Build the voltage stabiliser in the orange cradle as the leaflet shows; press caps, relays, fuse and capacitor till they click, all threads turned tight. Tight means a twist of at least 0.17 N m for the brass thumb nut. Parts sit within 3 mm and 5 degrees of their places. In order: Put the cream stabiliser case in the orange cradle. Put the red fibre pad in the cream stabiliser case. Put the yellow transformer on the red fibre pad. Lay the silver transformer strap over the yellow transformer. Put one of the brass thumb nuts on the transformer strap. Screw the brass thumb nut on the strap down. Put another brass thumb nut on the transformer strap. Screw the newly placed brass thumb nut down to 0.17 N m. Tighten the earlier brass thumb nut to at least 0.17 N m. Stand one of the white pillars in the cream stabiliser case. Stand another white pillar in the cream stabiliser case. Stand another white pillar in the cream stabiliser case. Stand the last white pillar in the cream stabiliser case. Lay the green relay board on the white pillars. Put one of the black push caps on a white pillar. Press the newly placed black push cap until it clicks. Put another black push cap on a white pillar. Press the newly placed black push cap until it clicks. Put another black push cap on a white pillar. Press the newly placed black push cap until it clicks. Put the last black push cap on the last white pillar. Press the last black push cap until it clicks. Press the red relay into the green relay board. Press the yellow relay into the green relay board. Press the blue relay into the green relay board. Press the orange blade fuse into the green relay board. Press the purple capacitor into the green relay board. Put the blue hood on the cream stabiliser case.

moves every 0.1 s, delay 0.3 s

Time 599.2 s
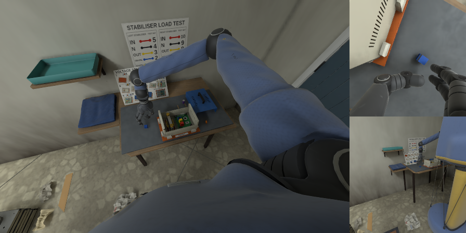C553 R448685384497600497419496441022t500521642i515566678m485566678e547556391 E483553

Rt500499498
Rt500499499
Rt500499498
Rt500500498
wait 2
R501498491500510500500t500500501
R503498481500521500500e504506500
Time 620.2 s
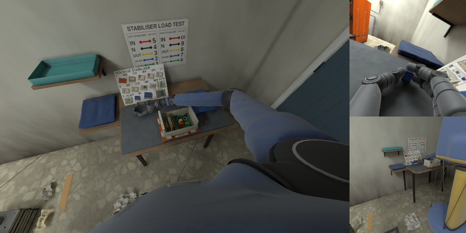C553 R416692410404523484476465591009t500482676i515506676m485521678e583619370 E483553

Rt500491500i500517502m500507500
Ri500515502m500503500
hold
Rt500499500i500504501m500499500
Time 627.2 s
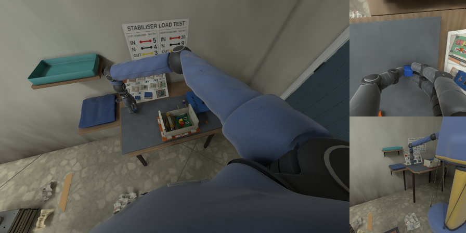C553 R414690409508599508486493599014t500481676i515518678m485518678e506570382 E483553

hold
Ri500488496
R499497498t500516493i500488495
R500489498
R500479499e502487501
R500464500e499465502
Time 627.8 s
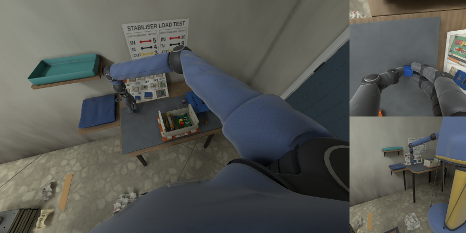C553 R414689409508599508486493599014t500481676i515518678m485518678e506569382 E483553

R500454499e494444501
R502449498500499500500
R506451497500497500500e503448500
R513460496499493500500e510456501
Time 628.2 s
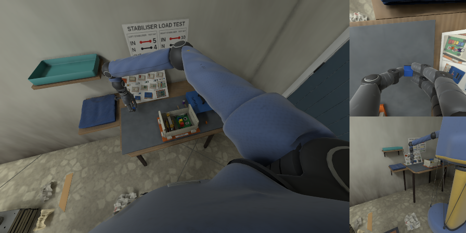C553 R414682409508599508486493599014t500481676i515518678m485518678e507563383 E483553

R520467495499489499500
R532480492499485499500
R538487490499481500500
R547495488499476500500
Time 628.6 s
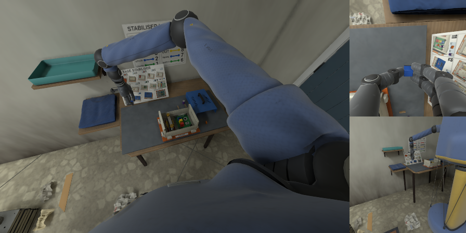C553 R417662409507599509481492598014t500481676i515518678m485518678e510539384 E483553

R551498487499474499500e551487507
R553499487500473499500e553487505
R552498486499473500500e555489503
R553500486499472500500e560497502
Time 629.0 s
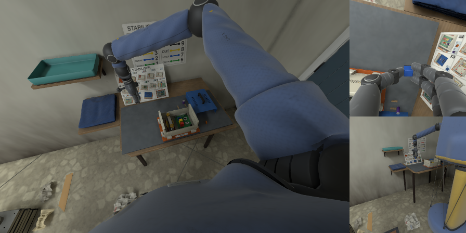C553 R432656405504599510455492589014t500481676i515518678m485518678e528531387 E483553

R552498487499473500500e561502500
R553499487499473499500
R553499487499473499500
R553499486499473499500
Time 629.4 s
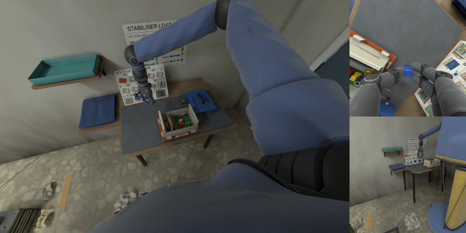C553 R455656400500599512423492564014t500481676i515518678m485518678e552526389 E483553

R552499486499472500500e560498488
R552500487500472500500e558498485
R551502487500473500500e556501483
R546509488499477499500e551505484
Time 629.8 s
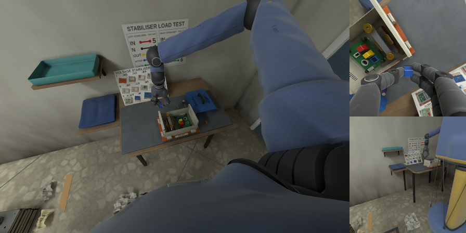C553 R477656394496599510405493529014t500481676i515518678m485518678e577526386 E483553

R538516491499480499500e541510487
R530528492499484499500e529519492
R521535494500488500500e519523496
R513536496500493500500
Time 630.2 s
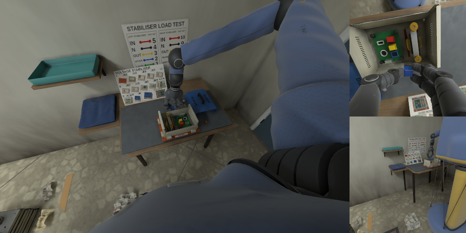C553 R498658389492599508401492491014t500481676i515518678m485518678e600525380 E483553

R506532497500497500500e509530500
R503525497e507532500
R501517498e508525499
R499506499501500500500e505514499
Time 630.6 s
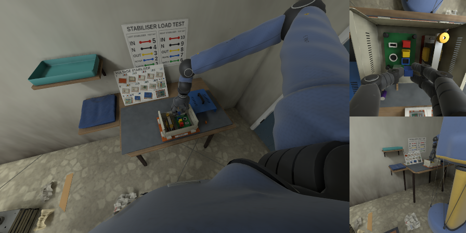C553 R508672387491599506404493472014t500481676i515518678m485518678e608533378 E483553

Re504507499
hold
hold
hold
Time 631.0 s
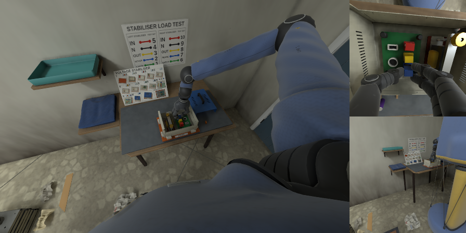C553 R509680387491599506404493472014t500481676i515518678m485518678e610543378 E483553

hold
hold
hold
hold
R499501499500501500500
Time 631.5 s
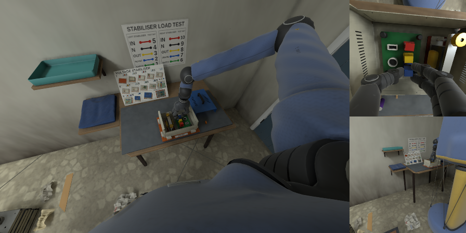C553 R509681387491599506404493472014t500481676i515518678m485518678e610544378 E483553

R499503500500502499500
R499504500
R499503499
Rt500515494i500487495m500488495
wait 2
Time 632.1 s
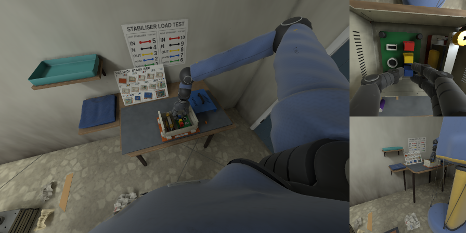C553 R509682387492599506404494473014t500481676i515518678m485518678e609545379 E483553

hold
hold
R499500499
hold
R500500499
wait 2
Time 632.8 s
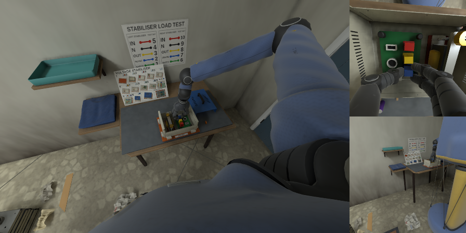C553 R509683387492599506404494473013t500481676i515518678m485517677e609545379 E483553

R499501499
R499502499
R500502499
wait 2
R499504499
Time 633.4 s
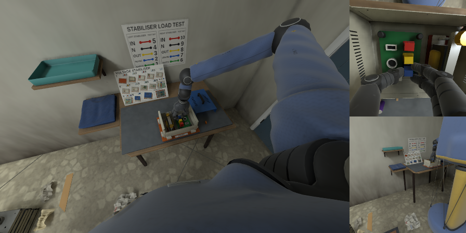C553 R509683387492599506404494473013t500482676i515518678m485517677e609545379 E483553

R499507499
R499508499
R500509499
hold
R500506498
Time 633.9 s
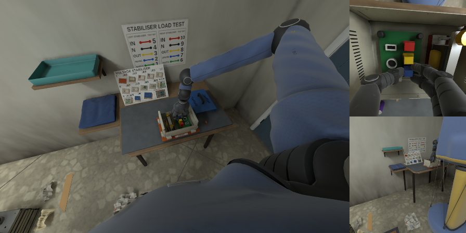C553 R508684387492599506404494473013t500482676i515517677m485517677e609546379 E483553

Re498503501
hold
hold
R499503498t500512496i500491498m500492498
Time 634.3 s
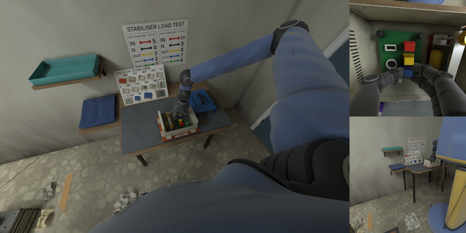C553 R509685388491599506404493473013t500481676i515517677m485517677e609547379 E483553

R499501498t500504498i500497499m500497499
R499499498t500499500i500501500m500501500
R499495498t500498500i500502500m500502500
R499486498t500497500i500503500m500503500
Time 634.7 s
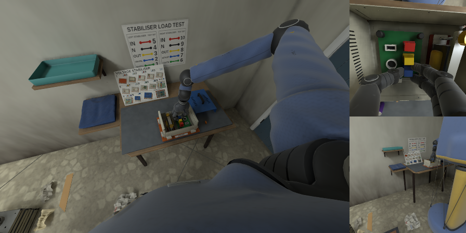C553 R509685388491599506404493474014t500481676i515518677m485517677e609546379 E483553

R499477499t500497500i500503500m500503500
R500475499e504484497
R499480498t500498500i500502500m500503500e502488498
R499489498t500498500i500502500
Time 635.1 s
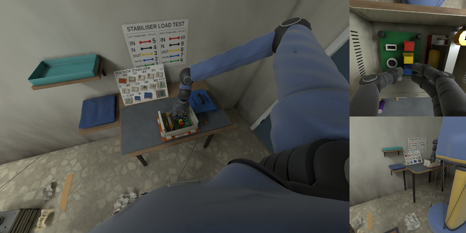C553 R509681387492599506404494473020t500478676i515520678m485520677e609545378 E483553

Ri500502500m500502501
Rm500502501
Rt500499500
R500497499t500504500i500497500m500497500
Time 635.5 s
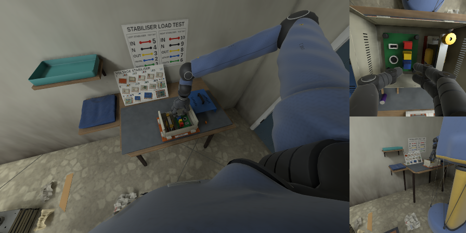C553 R508675387492599506404494473025t500475676i515523678m485523677e610540378 E483553

R500489499i500496500m500496500
R501480498t500504500m500495500
R505469498499499500500i500499500m500499500
R511462497498497501500t500506498i500496499m500495499e522480486
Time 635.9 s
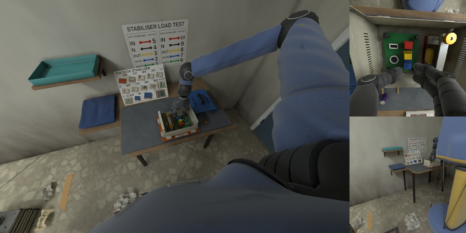C553 R509674387492599506404494473024t500476676i515523678m485523678e610540378 E483553

R519464497497495502500t500501500i500499500m500499500
R526471497496493502500t500505499i500496499m500496499
R533480496495491502500t500498501i500500501m500501501
R538488496494489502500
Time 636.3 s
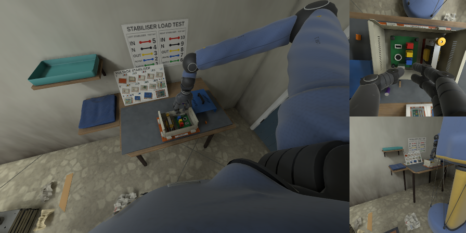C553 R512661386490599505405492471015t500481675i515519677m485518678e616533374 E483553

R540495496493489501500e536502475
R539498496493489501500m500501500e531502477
R539499495493489501500e528504478
R541502494493488501500e526507479
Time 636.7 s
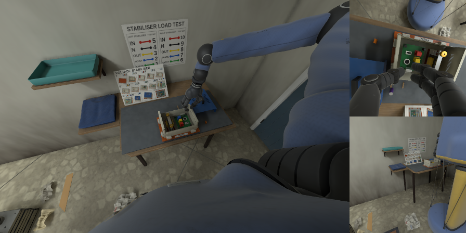C553 R527654385487599496410486458015t500481676i515519678m485518678e632531364 E483553

R545509495493488501500e524509480
R545516495493488500500e517510486
R539525496494489500500e508512493
R532534496495490500500e502514499
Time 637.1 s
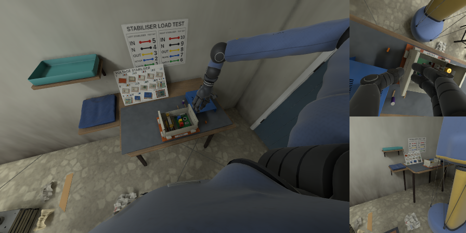C553 R544655383486598483419479445016t500480676i515519678m485519678e645532354 E483553

R523541497496493499500e498515505
R515542498498495499500e495516508
R507538498499497499500e496525507
R503532497e498526504
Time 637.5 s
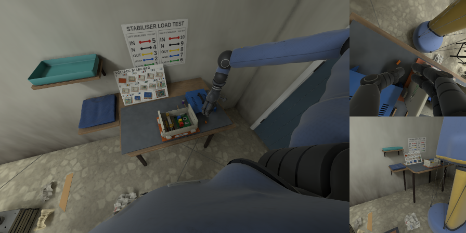C553 R560668381488595473428473436016t500480676i515519678m485519678e650537350 E483553

R501522498
R500515499
R499507499
hold
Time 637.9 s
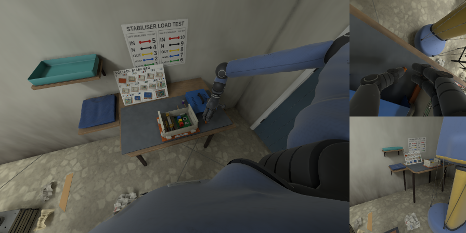C553 R564683381491595470430472434016t500480676i515519678m485519678e648546353 E483553

hold
hold
hold
hold
hold
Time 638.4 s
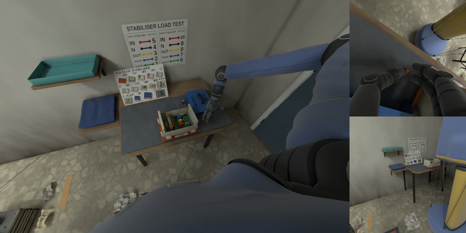C553 R564686381490595471430473434016t500480676i515519678m485519678e647548353 E483553

R498502499500501500500
R498507499500503500500
R498509498
R499508499
R499506499
R499506499
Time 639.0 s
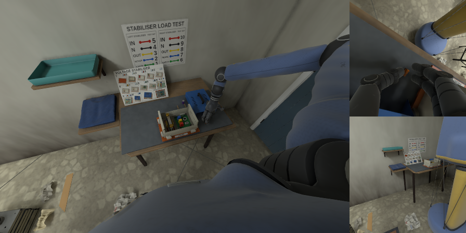C553 R563689381490595471429472436016t500480676i515519678m485519678e647549354 E483553

Re505514496
Re505512494
R500499498
Re503506497
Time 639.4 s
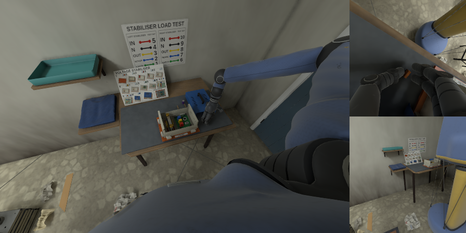C553 R563692381490595471429472436016t500480676i515519678m485519678e646551354 E483553

hold
hold
Rt500503500i500496500m500496500
Rt500504500i500495500m500495500
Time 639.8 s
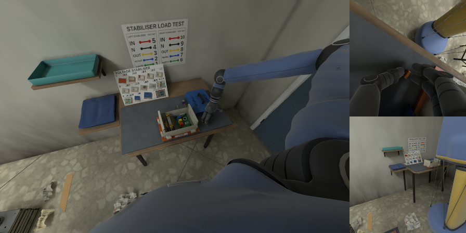C553 R563692381490595471429472436016t500480676i515519678m485519678e647553354 E483553

Rt500504500i500495500m500495500
R500498499500501500500t500504500i500495500m500495500
Rt500504500i500495500m500495500
R499498499500499500500t500504500i500495500m500495500
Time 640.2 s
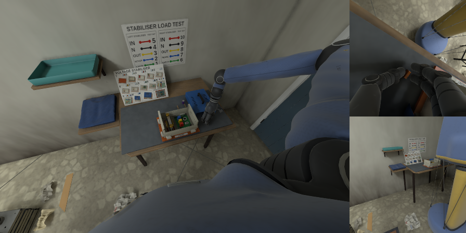C553 R563692381490595471429472436010t500483676i515515678m485515678e647553354 E483553

Rt500504501i500495500m500495500
R499499499500500500500t500501499i500499499m500498499
Rt500503498i500498498m500496498
Rt500506497i500497498m500494497
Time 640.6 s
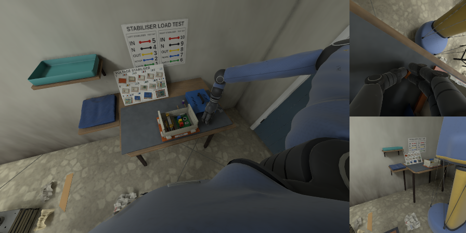C553 R563692381490595471429472436001t500487677i515510678m485511679e647553354 E483553

Rt500506497i500496498
Rt500507497m500493497
hold
Rt500505498
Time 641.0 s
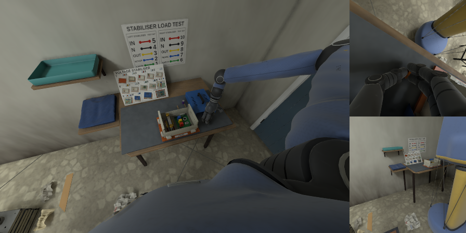C553 R563692381489595471429472436000t500488676i515507677m485510678e647553354 E483553

Ri500499500
hold
hold
R499497499t500510496i500496499m500489496
Rt500516492i500491496m500485493
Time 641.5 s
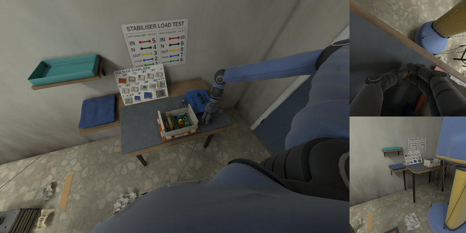C553 R563692381489595471429472436000t500489676i515504676m485510678e647553354 E483553

R500497499m500484493
R500497499i500492496
R499496499t500515493m500483493
hold
R499497499
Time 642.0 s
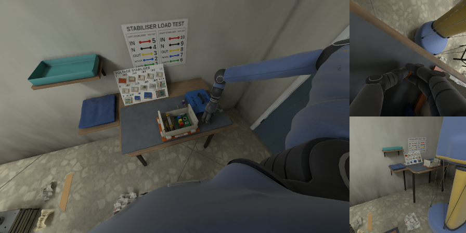C553 R563692381489595471429472436000t500490675i515502675m485510678e647553353 E483553

R500497499
hold
hold
R499498498
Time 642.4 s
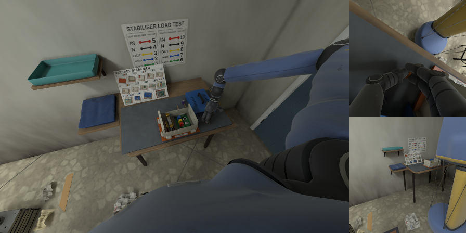C553 R563691381489595471429472436000t500490675i515501675m485510678e647553353 E483553

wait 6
R500489499
R500478499
R499464499
R498454499
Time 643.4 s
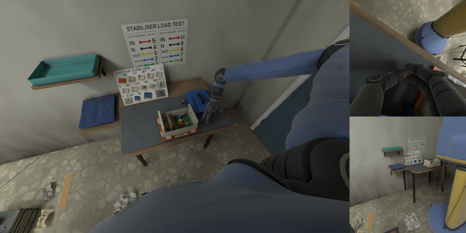C553 R563691381489595471429472436000t500490675i515501675m485510678e648552353 E483553

R497448499500498500500
R495449499500495500500e501481497
R490457498499488499500m500482492
R484466498499481499500
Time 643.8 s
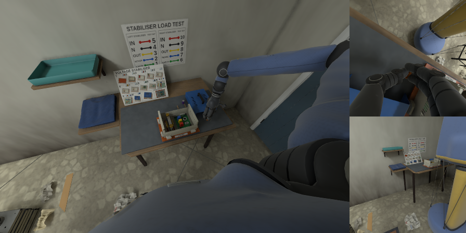C553 R563677381489595471429472436000t500490675i515501675m485510678e651548349 E483553

R477479498499474499500e466474529
R472488498499467499500e453471537
R467494498500461499500e445477540
R464497496500457500500e443484538
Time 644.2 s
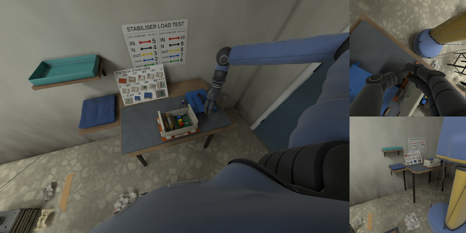C553 R559660381494595470440473425000t500490675i515501675m485510678e649541351 E483553

R463498495500456500500e442485535
R463499495500455500500e440487532
R464500496500457500500e442489527
R465503495500458500500e443488523
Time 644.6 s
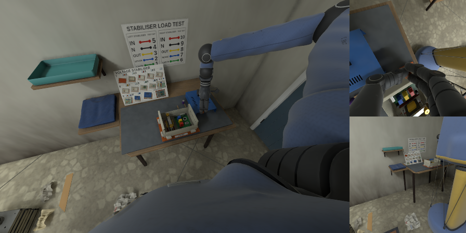C553 R547657380510595471488472405000t500490675i515501675m485510678e628530367 E483553

R470509495500463500500e445483518
R475517496501469500500e452487514
R481526497501476500500
R486534497500483500500
